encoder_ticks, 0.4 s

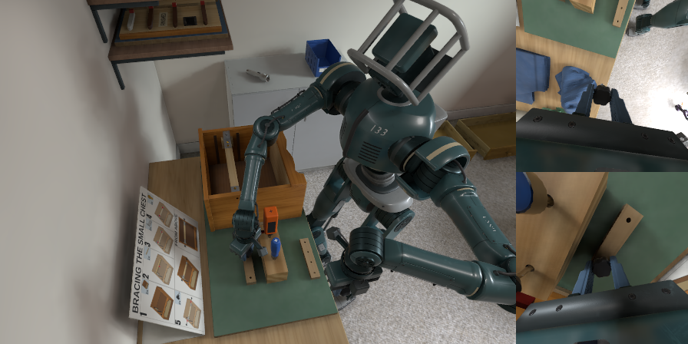R joints 80 -5 -114 49 -82 66 -64, 526 32 841, 0 0 -100, 88 48 0, 29. L joints 104 72 -92 112 -82 99 -62, 398 342 1095, 0 0 -100, -98 22 0, 29. Torso joints 454. Base. Camera 712 519 1850, -29 -60 -75, -90 43 0
2960,1987,748,2605,1118,2799,1322,29,3226,2872,1003,3325,1115,3171,1339,29,454,0,0,2048

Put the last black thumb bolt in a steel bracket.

2973,1994,752,2623,1120,2806,1330,25,3226,2872,1004,3326,1115,3171,1339,26,454,0,0,2048
